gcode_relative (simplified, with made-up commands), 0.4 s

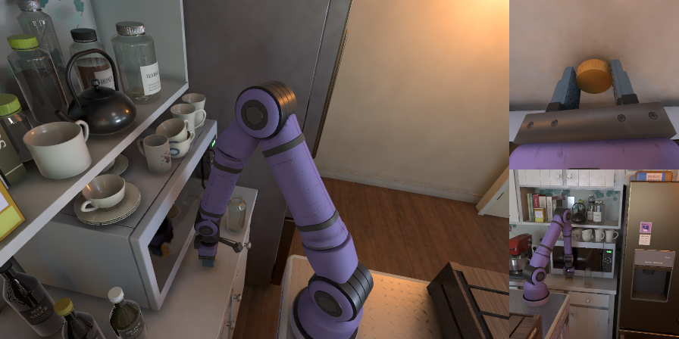R 617 -206 33, 0 0 -100, -12 99 0, 43. Camera 424 334 866, 10 -79 -61, -98 -18 8

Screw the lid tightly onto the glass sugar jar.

G91 G1 X-8.2 Y-30.9 Z76.1 A-0.1 B0.0 C31.5 S33.3
